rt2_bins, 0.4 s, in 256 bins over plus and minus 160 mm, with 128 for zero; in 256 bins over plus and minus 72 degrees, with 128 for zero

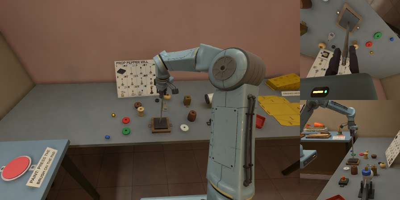R 594 92 269, 1 -1 -100, -73 69 -1, 23. Camera 24 181 738, 75 -3 -66, -5 -100 0

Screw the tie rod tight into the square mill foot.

0 126 122 127 128 129 208 172
